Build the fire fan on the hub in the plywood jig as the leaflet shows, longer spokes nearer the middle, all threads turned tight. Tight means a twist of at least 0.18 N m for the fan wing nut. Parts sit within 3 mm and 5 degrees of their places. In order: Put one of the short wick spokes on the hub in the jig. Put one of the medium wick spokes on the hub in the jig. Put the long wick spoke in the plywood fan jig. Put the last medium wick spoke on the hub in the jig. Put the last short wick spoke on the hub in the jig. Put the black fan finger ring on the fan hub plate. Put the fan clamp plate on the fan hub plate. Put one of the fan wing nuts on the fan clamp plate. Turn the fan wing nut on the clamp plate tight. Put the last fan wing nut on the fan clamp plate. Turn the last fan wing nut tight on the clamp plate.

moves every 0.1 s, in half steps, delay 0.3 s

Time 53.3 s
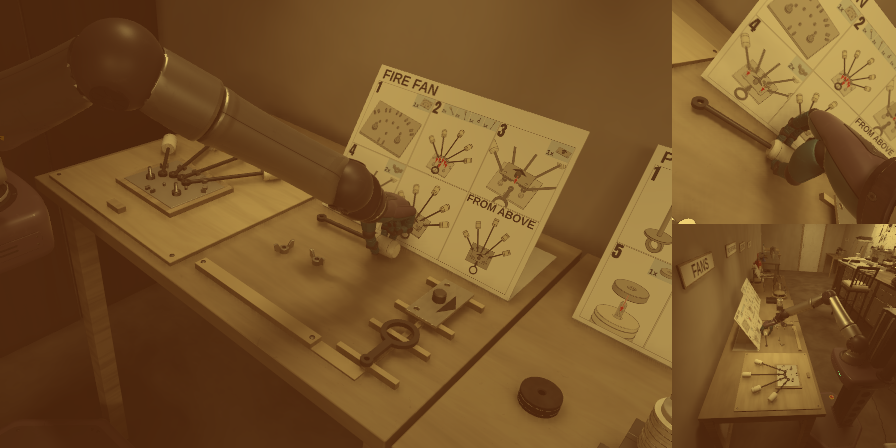C531 R535648481513598517558479579026t515525624i523566625m506566625r490541560l479540554e447556419

R416416545500478500500
R387450562500468500500
R370474571500464500500i498489497r499501499l500501499
R363490575500462500500
R359496577502460500500
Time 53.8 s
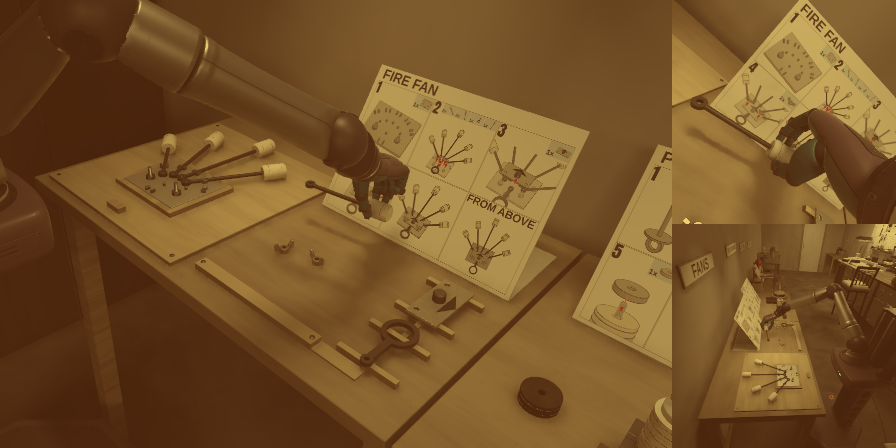C531 R528631485512598518552479583026t515524624i524566625m506566625r490541557l478541552e440543422

R357496578502460502500
R357498578502460502500
R359498577500460502500
R361500575500462500500
R372512569500464500500
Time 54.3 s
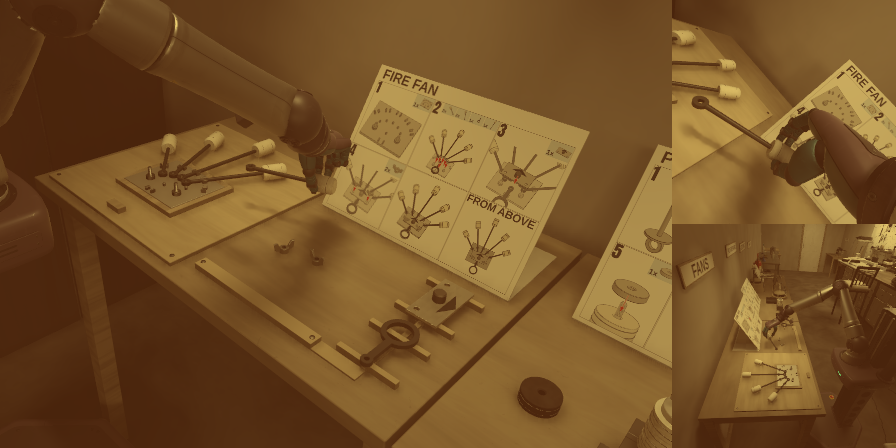C531 R502629500507598520530478593026t515524624i524566625m506566625r490542556l478542551e433537420

R391528560502470500500
R422550542502478500500
R451566525
R475566510
R489558504500496502500
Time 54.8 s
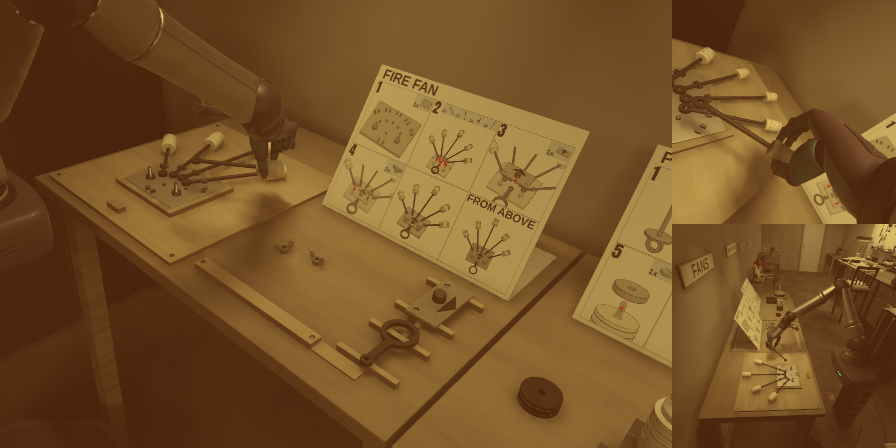C531 R478631514502598522507478597026t515525624i524566625m506566625r490542556l478542551e432534421

R496538501
hold
hold
hold
R498500498
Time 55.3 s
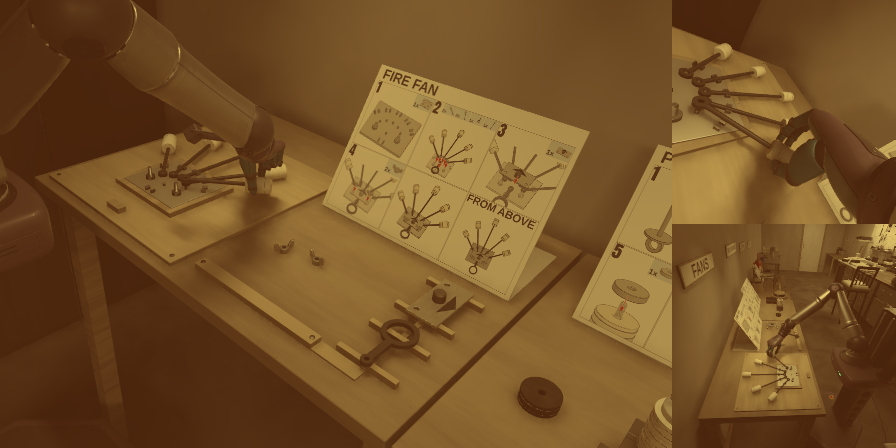C531 R474642517500597522503478597026t515524624i524566625m506566625r490542556l478542551e439542420

hold
Rt501522494i498488496m500490496r500501500
hold
hold
R500500498
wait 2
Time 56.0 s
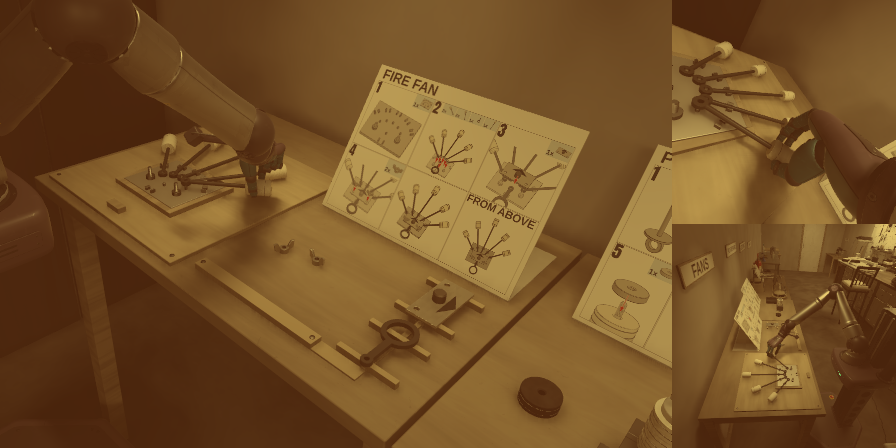C531 R474643517500598522503478597026t515524624i523566625m506566625r490543556l478542551e439543420

R498498498
hold
hold
Rt502523493l501498502
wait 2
Rl501498502
Rl502498502
hold
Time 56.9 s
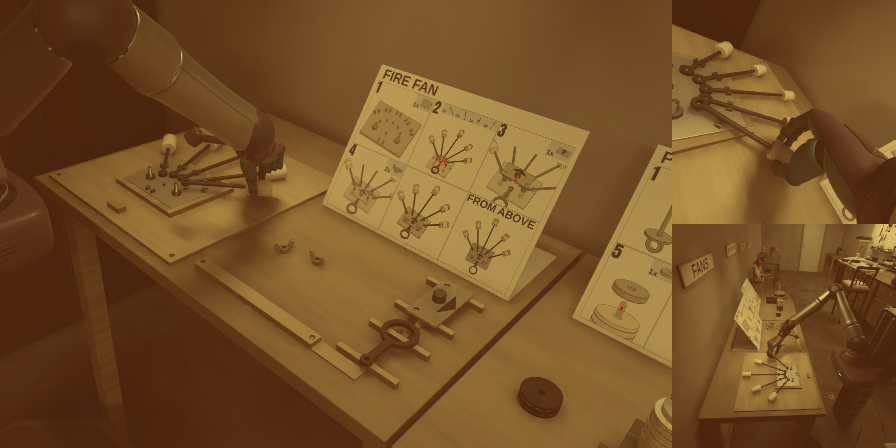C531 R474643516500598522503478597026t515524624i523566625m506566625r490543556l479540552e439543420

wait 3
R498500500498500500500
R498502500496500501500
R496506501
R496508501
R498510500
R498510500
R498508500
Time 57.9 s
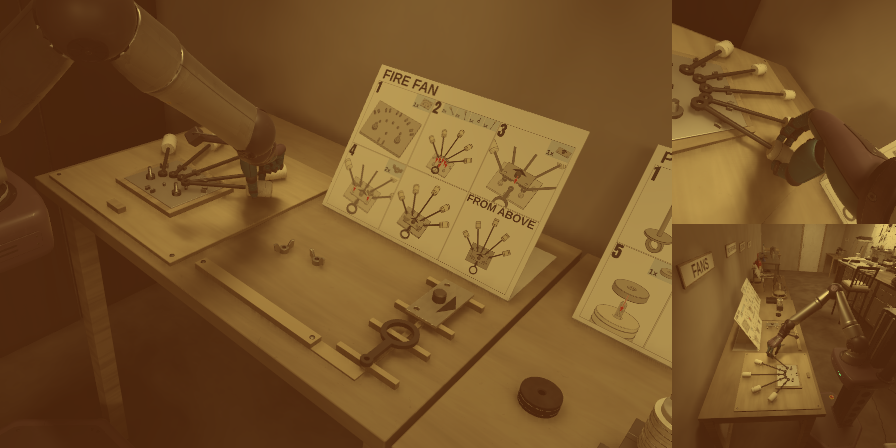C531 R474644516500598521503479598026t515524624i523566625m506566625r490543557l480538554e440543422

R498508498
R498506498
R498504498
R498502498
hold
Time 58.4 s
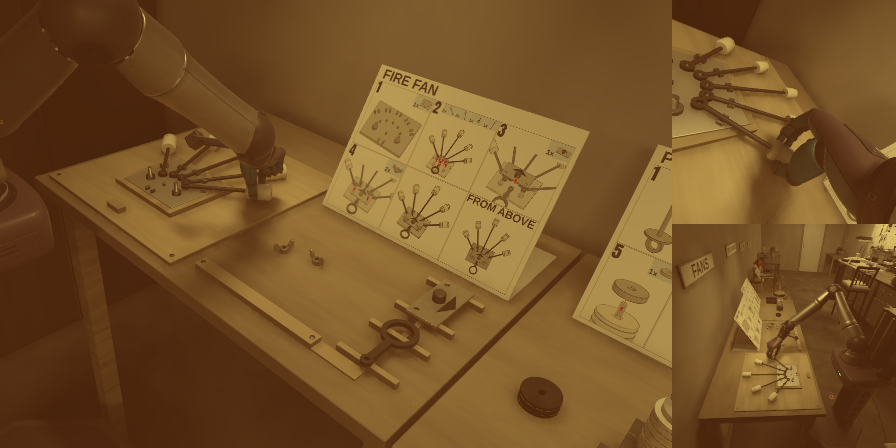C531 R474646517500598520503480598026t515524624i523566625m506566625r490543557l480538554e441544422

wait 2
Rt501512497i499494498m500495498l499500500
Rt500499500i500499500m500499500l500500501
R498498500t500498500i500502500m500502500l501500500
R498494500t500496500i500504500m500504500l501500500
R498474500t500491500i500512500m500512500r500499502l500500501e485476509
R500446498500502500500t500479500i500523500m500522500r500498504l500500503
R504414489500506500500t501476500i500529500m500528500r500499503
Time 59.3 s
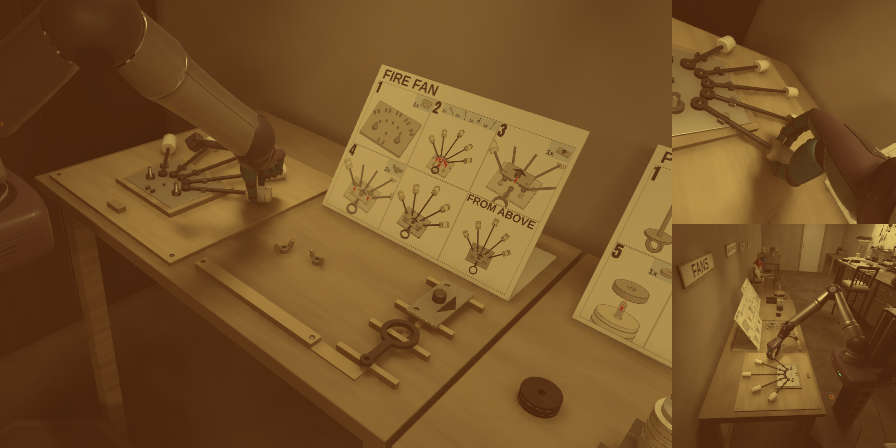C531 R474646517500598521503480598030t515522624i523567625m506567625r490543557l479538554e441545422

R514396473498514500500t500481500m500522500r500497504
R536412441496530501500t500489500i501511500r500498504l500500501
R560442411494548501500l500500501
R578472385492562501500
R588488373492568501500r500500502l501501501
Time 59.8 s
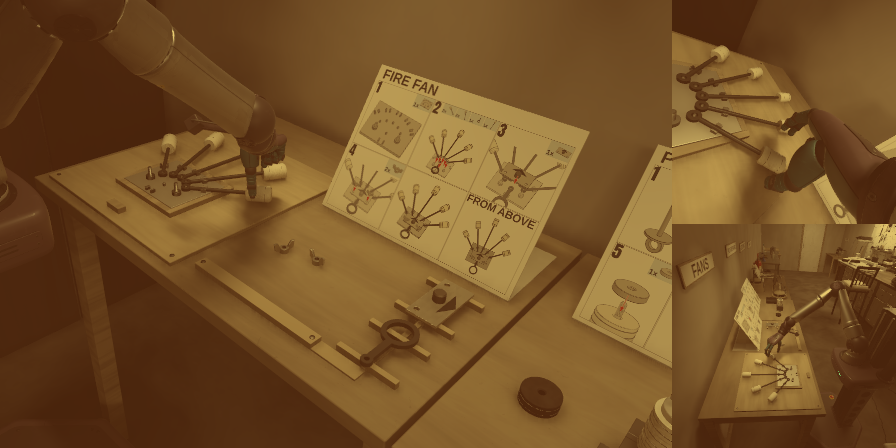C531 R475636515500598520505480598083t515498624i523597626m506596625r490541560l479538557e435537423

R589494369492570501500
R591498367492572503500l500501501
R591498367492572503500r500501501
R591498367493572505500r500501501l500500501
R591498367493572505500
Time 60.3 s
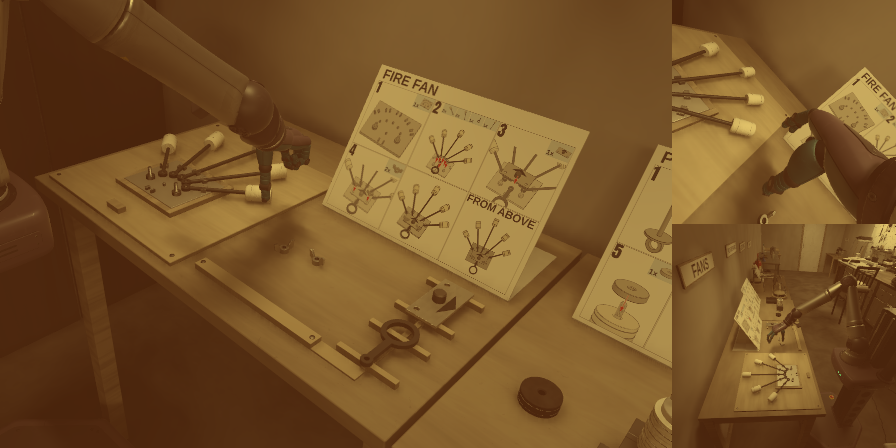C531 R488629495506599515541484590091t515493625i524600626m506600625r490539565l479538558e422527420

R593498366493572505500
R593498366493572505500
R593496368495572505500
R593496368495572505500
R593496368495572507500
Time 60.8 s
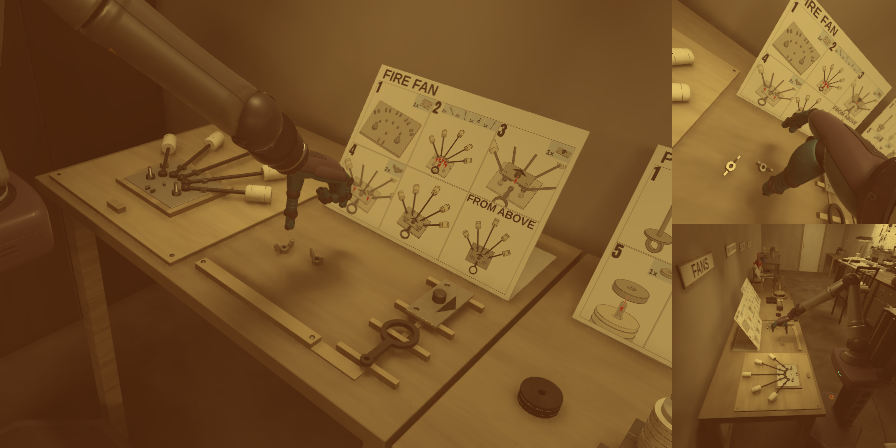C531 R506629469507600507578490561091t515493625i524600626m506600625r490540566l479539559e419523424

R593498368495572507500
R593498368497570507500
R586502377497566507500
R578512389497560507500
R557534419497544505500
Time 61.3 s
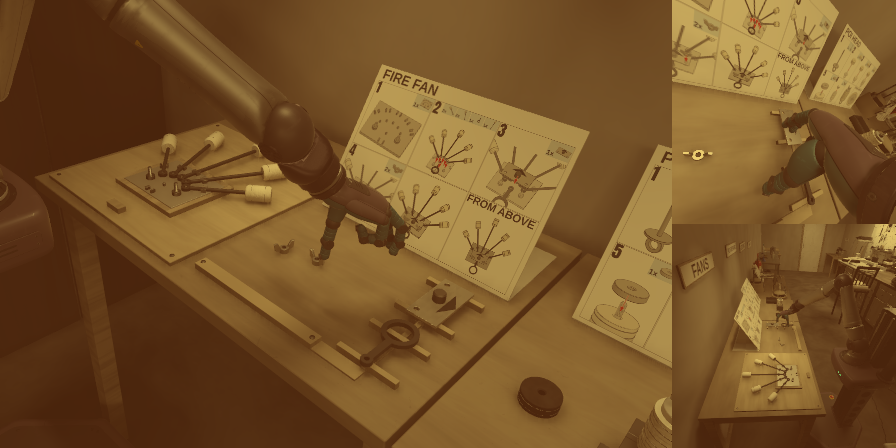C531 R523629443504600502598496518091t515493625i524600626m506600625r490540566l479539559e425524437

R536554449498528502500
R516564475498514500500
R504558489
R499540496
hold
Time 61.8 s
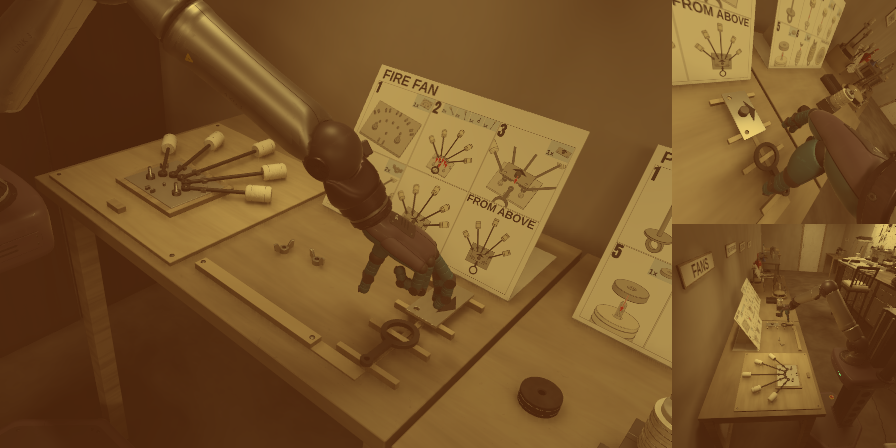C531 R537633423500600501598500482091t515493625i524600626m506600625r490540566l479539559e438535448

hold
hold
hold
hold
hold
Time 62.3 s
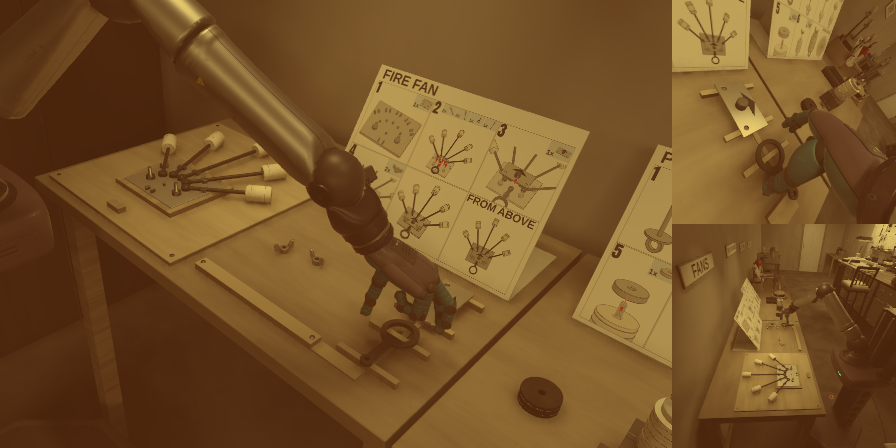C531 R538641422500600500598500479091t515493625i524600626m506600625r490540566l479539559e442539448

hold
R496496501
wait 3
R498518500t500505500i500495500m500494500
R498538498t500511500i500489500m500488500
R498546498t500511500m500488500
R498540498t500510500i500491500m500488500
R498522500t500510500i500490500m500488500
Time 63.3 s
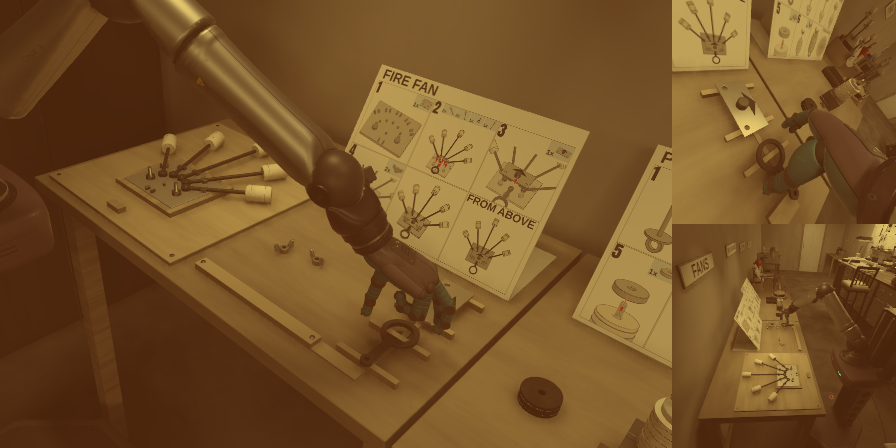C531 R538642422500600500598500479086t515496625i524597626m506597625r490540566l479539559e442539448

R496510501t500510500i500490500m500490500
Rt500509500i500491500m500495500
Rt500497500m501500500
Rt500502499i499499499m500497499
Rt501510499i499496499m500493498r500500498l500501498
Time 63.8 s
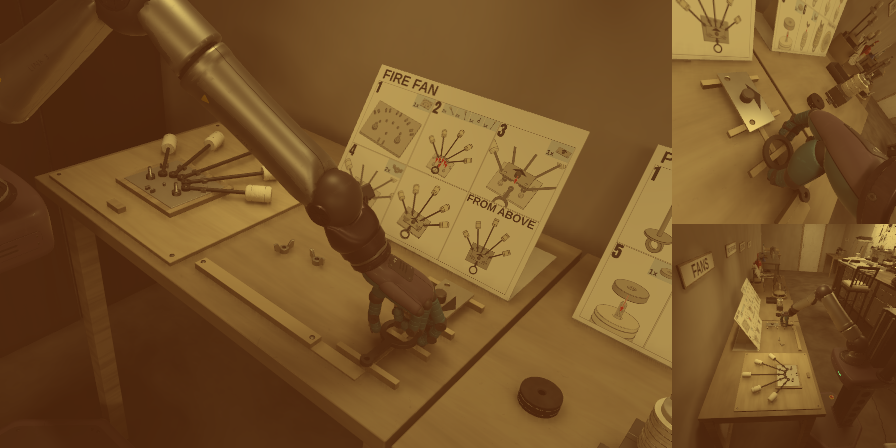C531 R538648422500600500598500479054t515511625i524580626m506580626r490540566l479539559e444542446

Rt502521498i499493499m500490498r500500497l501500497
Rt502520498i499492499
R498494498t501521497i499489499m500487498r500500497l501501497
R498474498i499488498r500500497l501501497
R496446501t501519497m499487497e483478519
R490408504500496500500r500500497l500500498e465458520
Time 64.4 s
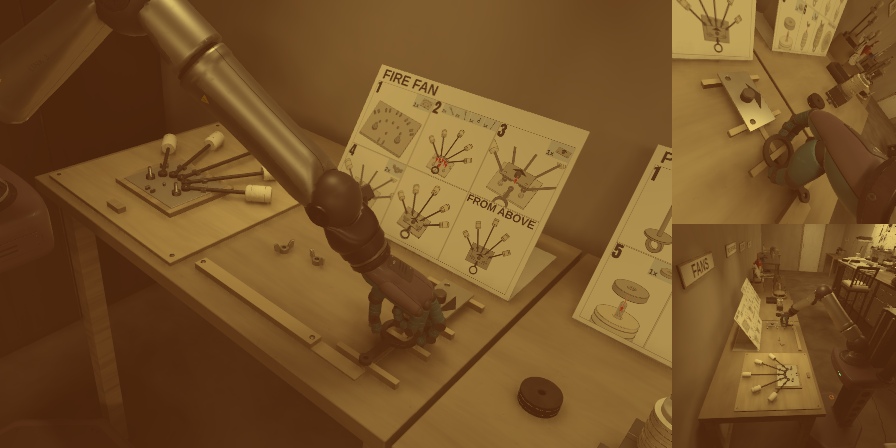C531 R538648422500600500598500480051t515513625i524579625m507579625r490540563l479539557e444542446

R480386514500488500500t501518497i499491499m499489497l500500498e449442511
R452398529500468500500m500490497r500501497l500500498e430428473
R423428546500446500500t500518498m500491498l500501498e420424437
R399460562500430500500
R389478572500420500500t500517498i499492499r499501499
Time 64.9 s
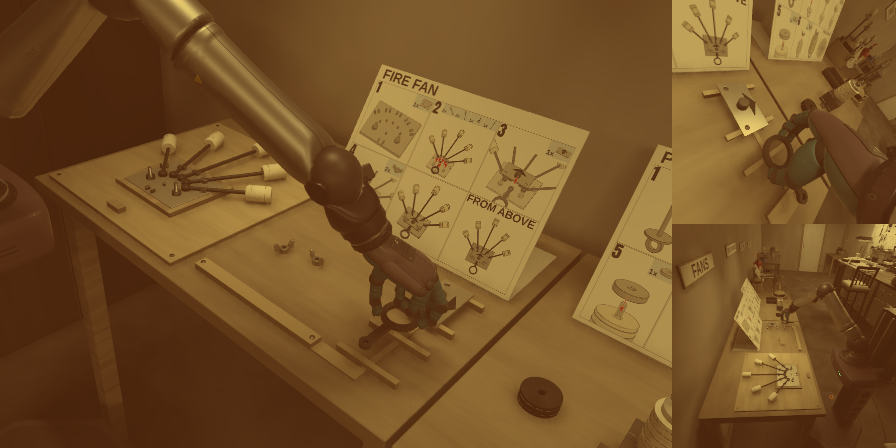C531 R537638422500600500598500481050t515512625i524578625m506577625r490540559l479540553e440537448

R383488577502416500500l500501499
R382494579502414500500r499501499
R382496579502414500500t500516498i500493499r500501499
R381496577502414498500r500502499
R381498577502414500500
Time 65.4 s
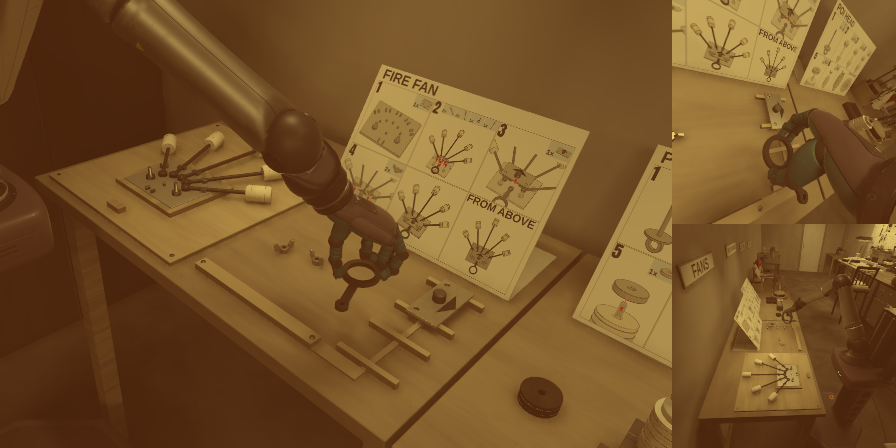C531 R520629433500600499597500523051t515512624i524578625m506577625r490541557l479541551e425524434

R381498577502414500500
R381498577502414500500
R383498577502414500500
R381498577502414502500
R381500575500414502500
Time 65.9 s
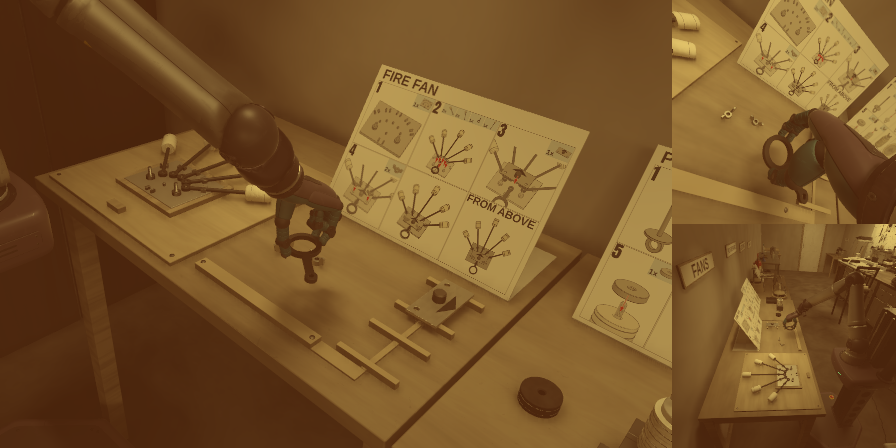C531 R498629448500600500570500571051t515512624i524578625m506577625r490543556l478542551e414520423

R381500575500414502500
R381500575500416502500
R381500575500416502500
R381500575500416502500
R383500575500414502500
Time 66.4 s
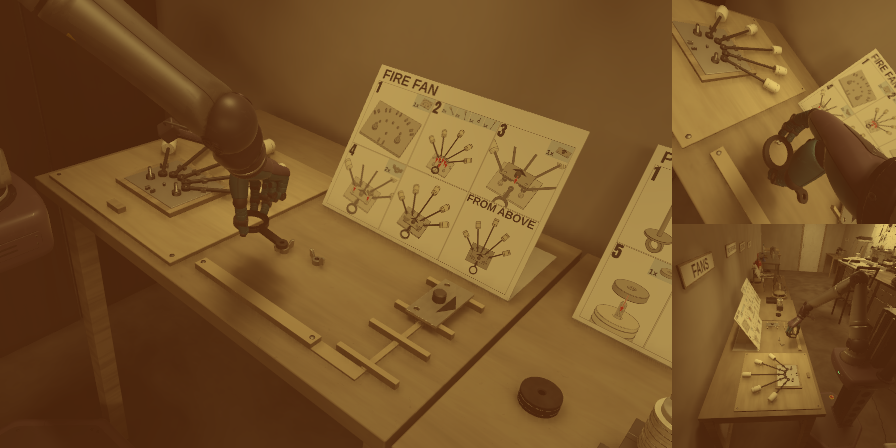C531 R476629463501600500521500598051t515512624i524578625m506577625r490543556l478542551e410519422

R383500575500414502500
R383500575500416502500
R381500575500416502500
R383498575502416502500
R383498575502416502500
